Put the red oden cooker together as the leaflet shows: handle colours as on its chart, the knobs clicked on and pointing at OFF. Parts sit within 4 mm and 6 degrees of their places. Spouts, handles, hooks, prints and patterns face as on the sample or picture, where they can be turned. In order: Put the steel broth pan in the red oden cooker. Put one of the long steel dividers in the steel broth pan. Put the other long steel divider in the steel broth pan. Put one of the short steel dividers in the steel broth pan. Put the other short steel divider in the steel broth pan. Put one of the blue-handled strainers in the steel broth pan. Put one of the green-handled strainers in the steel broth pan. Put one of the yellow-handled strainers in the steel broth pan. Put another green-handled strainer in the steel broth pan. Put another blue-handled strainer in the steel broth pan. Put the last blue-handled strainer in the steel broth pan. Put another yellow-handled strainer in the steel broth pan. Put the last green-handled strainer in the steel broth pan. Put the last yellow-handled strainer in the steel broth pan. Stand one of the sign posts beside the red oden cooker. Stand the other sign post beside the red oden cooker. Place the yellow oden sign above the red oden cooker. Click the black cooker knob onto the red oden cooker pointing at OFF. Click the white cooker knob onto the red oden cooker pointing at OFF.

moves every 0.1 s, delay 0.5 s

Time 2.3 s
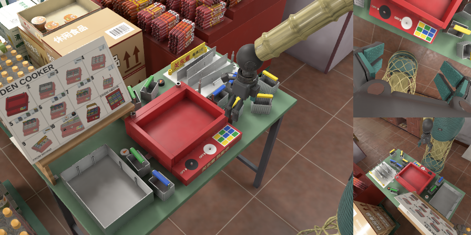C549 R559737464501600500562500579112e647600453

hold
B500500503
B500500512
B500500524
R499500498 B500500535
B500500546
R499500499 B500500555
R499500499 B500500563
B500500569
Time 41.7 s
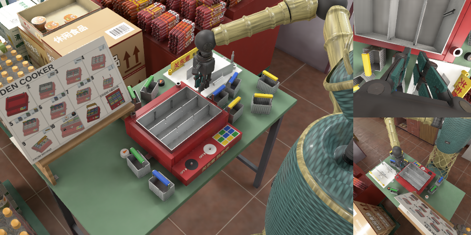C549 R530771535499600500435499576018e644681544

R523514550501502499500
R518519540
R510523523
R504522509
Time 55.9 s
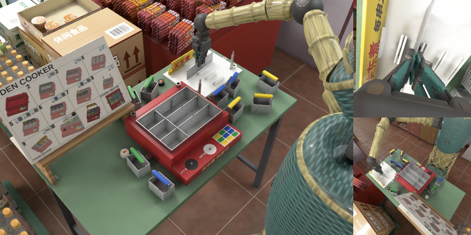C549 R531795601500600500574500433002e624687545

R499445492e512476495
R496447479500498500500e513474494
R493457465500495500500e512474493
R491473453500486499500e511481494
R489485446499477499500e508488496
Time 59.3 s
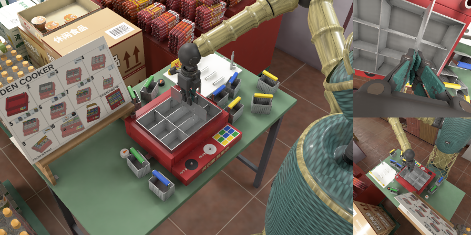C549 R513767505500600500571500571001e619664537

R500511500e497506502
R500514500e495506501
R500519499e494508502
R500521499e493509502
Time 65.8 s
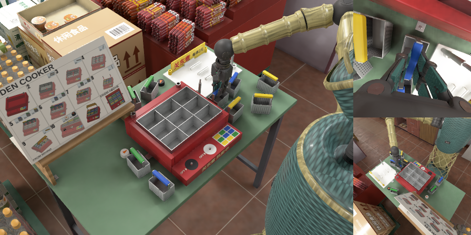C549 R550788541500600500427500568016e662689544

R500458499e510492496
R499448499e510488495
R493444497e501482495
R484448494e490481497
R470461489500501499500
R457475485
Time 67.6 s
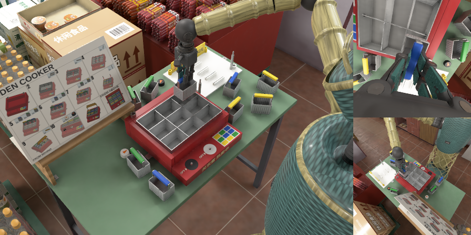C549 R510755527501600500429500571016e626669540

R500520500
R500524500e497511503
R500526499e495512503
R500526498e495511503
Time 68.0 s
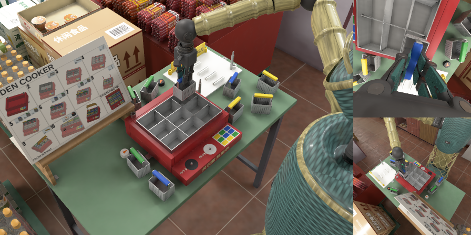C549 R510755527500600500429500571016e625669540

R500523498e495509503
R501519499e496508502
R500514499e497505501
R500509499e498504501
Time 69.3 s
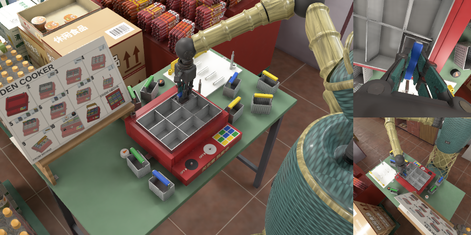C549 R510776526500600499429500571016e621677542

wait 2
R500498500
R499489500
R498476501
R490468506
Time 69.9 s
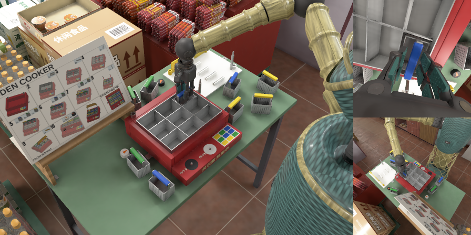C549 R510776526500600499429500571032e621677542

R481469512500499500510e490493496
R467483522500494500500e476502497
R457503530500488500500e462512497
R452517533501484500500e453518495
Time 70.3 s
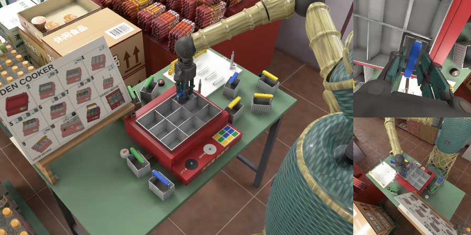C549 R509773527500600499429500571032e622676542

R451523534501482500500e449522493
R451523533502481500500e451527492
R452523532502482501500
R462521527501487501500
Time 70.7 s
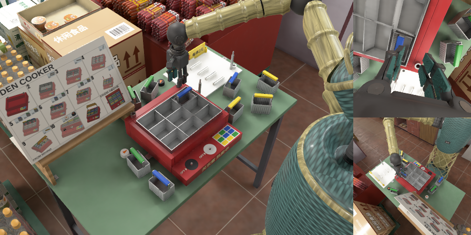C549 R499763534499600499425500566042e617673540

R473514519501493501500
R486507510502497501500
hold
R500501500
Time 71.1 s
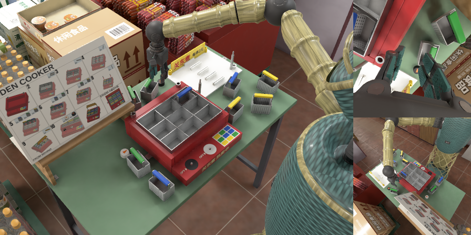C549 R478772549501600499410501544042e596683537

hold
hold
hold
R499510499
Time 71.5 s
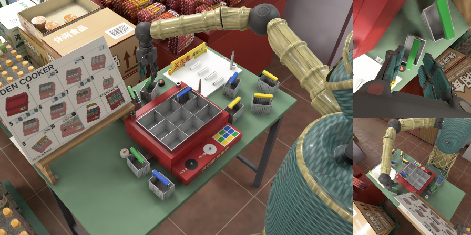C549 R468777556501600500406501535042e582690533

R499521499e497513501
R500525500e497516502
R500520501
R500511500
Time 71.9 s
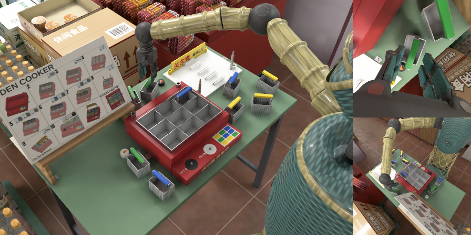C549 R468777556500600500406500535042e582690533

hold
hold
R501500499500500500460
R501500500500500500460
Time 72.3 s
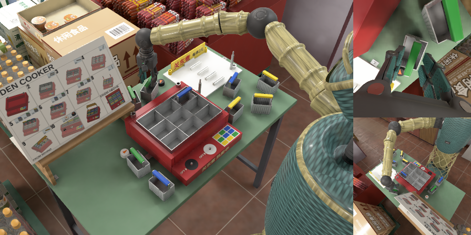C549 R468786556500600500406500535042e581694534

R500500500500500500460
R499499499500500500474
hold
hold
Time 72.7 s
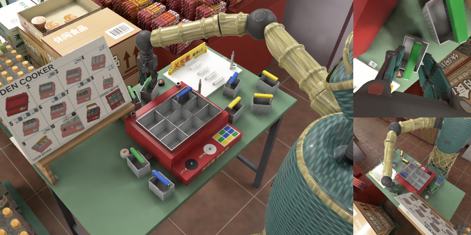C549 R468787556500600500406500535042e581696534

hold
hold
R500486499
R501471497
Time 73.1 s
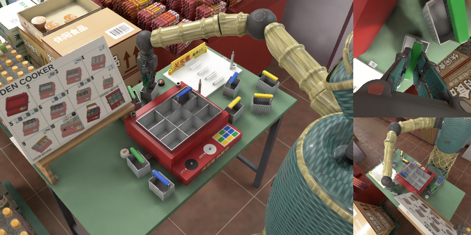C549 R468788556500600500406500535016e581696534

R505455491e511476501
R509448482500502500500e517472502
R514448471500507500500e521468502
R519455462499511499500
R522461456499514499500
R524464453499516499500e525467498
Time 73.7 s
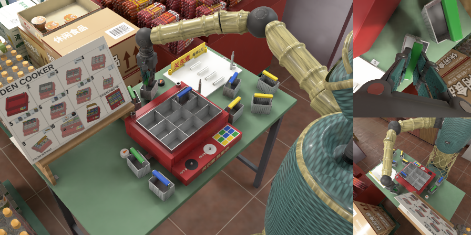C549 R468782556500600500406500535016e582692534

R524466452499517499500e523472498
R524467452499516500500e522473497
R523475454499513500500e519477496
R521486457499510499500e515482496
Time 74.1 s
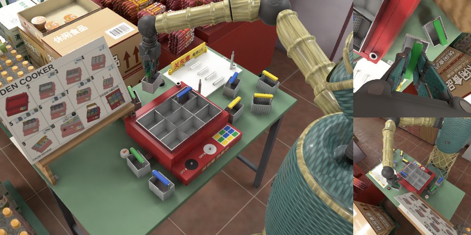C549 R474761544500600501410499544016e591679534

R516507467499506499500e508495500
R510526478
R505533489
R502527496
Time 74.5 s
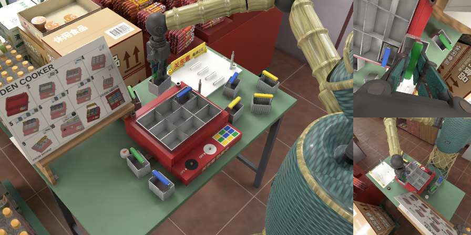C549 R484746524499600501423499564016e602665533

R501514498
hold
hold
hold
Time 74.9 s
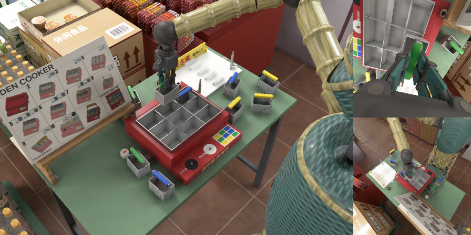C549 R491748510500600501430499571016e605662533

hold
hold
R500507500
R500514501e499510504
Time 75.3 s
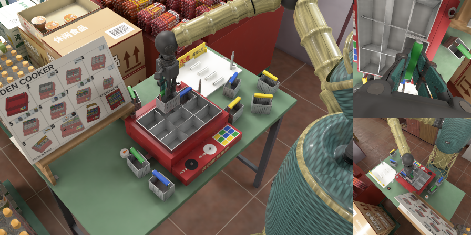C549 R492755508500600501430500571016e604664533

R500520501
R500523500
R500526499
R500526500
R499524501e496513504
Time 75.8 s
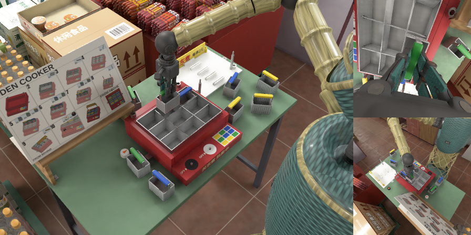C549 R492756509500600501430500571016e604664533

R499520501
R500514500
R500509499
hold
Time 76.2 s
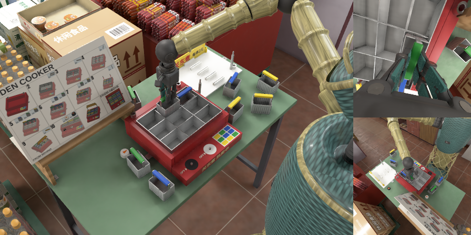C549 R492766509500600500430500571016e602669535

hold
hold
R500502500499500500516
hold
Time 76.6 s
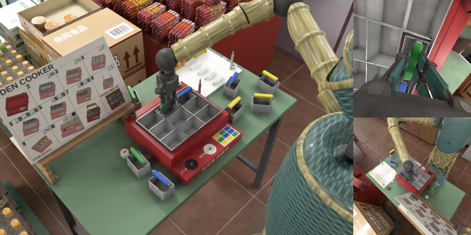C549 R492776509500600500430500571016e600673536

hold
hold
R501491500
R500478500
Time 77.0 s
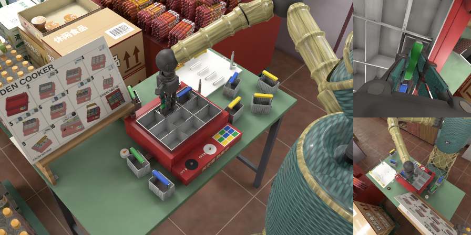C549 R492776509500600501430500571016e599673536

R504472500e511489499
R512475501e517492502
R526485504500500500510e528495506
R543497507500499500500e542498510
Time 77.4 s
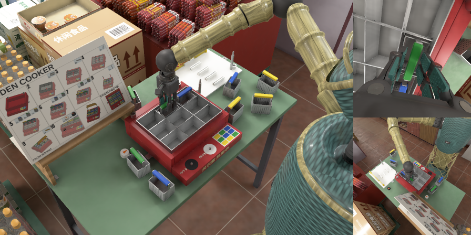C549 R492777509500600500430500571032e599674536

R556506509500498500500e553504512
R562508510500497500500e560507511
R563508510500497499500e562509509
R564508510500497499500e564513506
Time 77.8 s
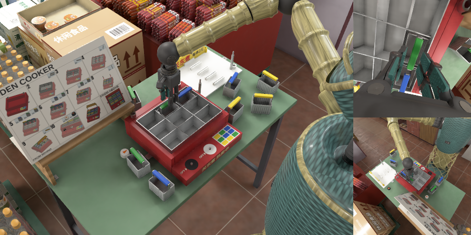C549 R494767510500600500430500571032e605670536

R563508510500497499500e567517504
R565509510500497499500e570523501
R562508509500497499500
R558507509500498499500
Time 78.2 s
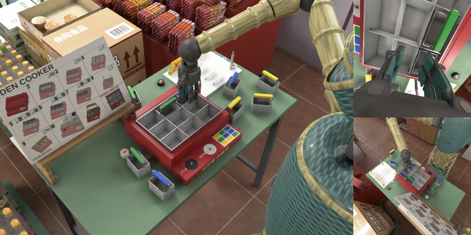C549 R517768513499600500428499569042e627670540

R546509507
R528513504500499498500
R512513502
hold
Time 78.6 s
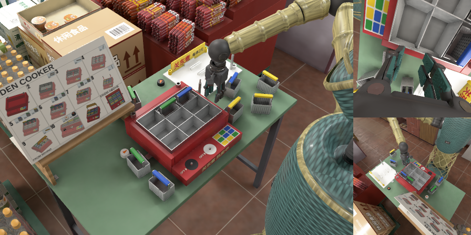C549 R545771518499600500425499566042e657678542

R501501499
R501499499
hold
R500505500
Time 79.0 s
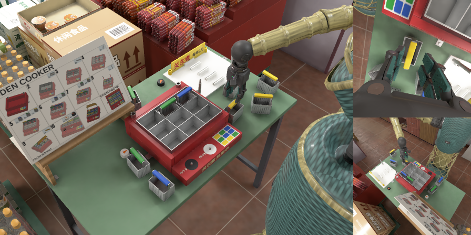C549 R564776521499600500423499564042e679688539

R500516501e497506502
R501523501e496508503
R500523501e496506503
R500516500
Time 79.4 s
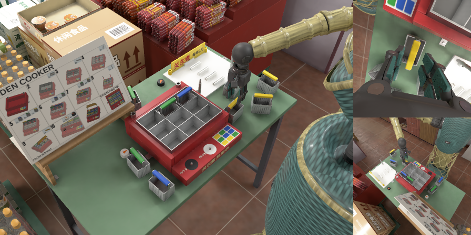C549 R565777521500600500423500564042e680689539

R500507499
hold
hold
R500500499501500500460
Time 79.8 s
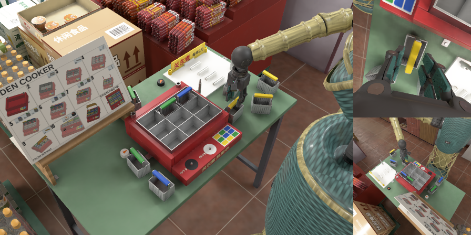C549 R566784521501600500423500564042e678691540

R500500500500500500460
R499499500500500500460
R499499499
hold
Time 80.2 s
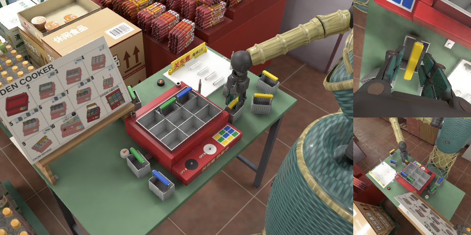C549 R566788522501600500423500564042e677692541

hold
hold
hold
R500486500
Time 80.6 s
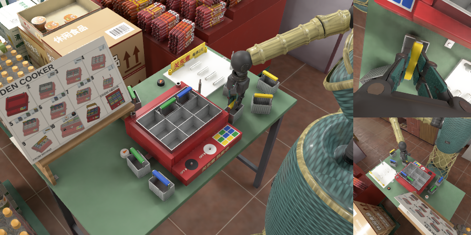C549 R566788522500600500423500564016e677692541

R500471500
R500456499
R499446499e511490494
R495445498e505488496
R488450496e494481498
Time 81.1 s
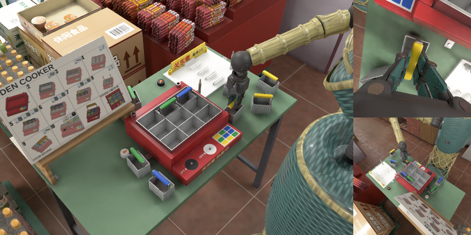C549 R566787521501600500423500564016e677691541

R473464491e473472502
R458478486500501500500
R447487482500502500500
R442490481e435468502
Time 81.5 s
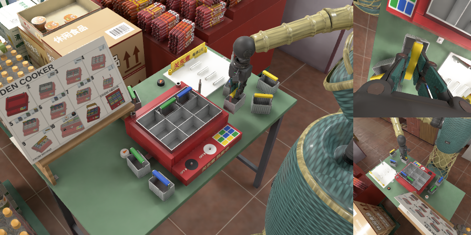C549 R565767522500600501423499564016e682688538

R442491480500502501500e435474499
R441491480500503501500e436478496
R441491481e438481493
R441491481500502501500e439484491
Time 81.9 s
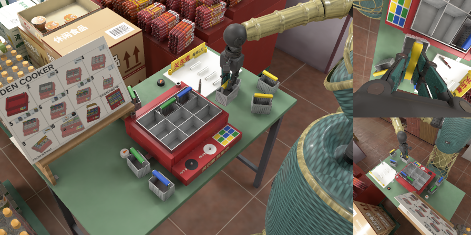C549 R552754517501600501424500565016e671677539

R442491481500503501500e441487489
R442492481e441490486
R442492480500502501500e443492484
R442492481500502501500e445495482
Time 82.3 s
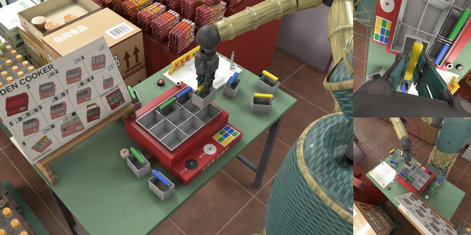C549 R527750509501600501426500567016e642664538

R443493482500502501500e448497481
R448497483e452501482
R461509487e462506487
R475523493e474512494
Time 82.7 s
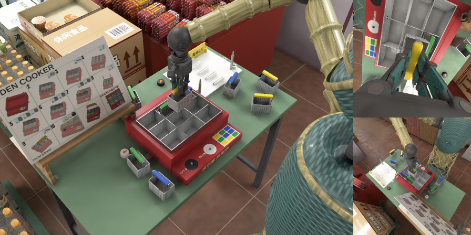C549 R501746501501600500428501569016e615658533

R489527498e486512499
R498524501e494511502
R501514500
hold
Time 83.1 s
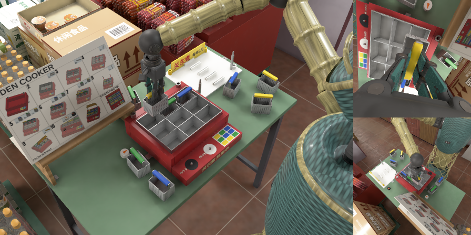C549 R478744493501600500429501571016e591657525

R500499500
hold
R500500500
hold
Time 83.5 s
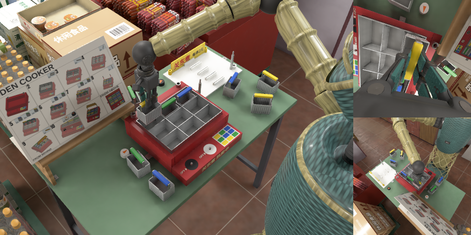C549 R473755492501600500429500571016e583661524

R500500500
R500500500
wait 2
R500507500
R501515500500501501500
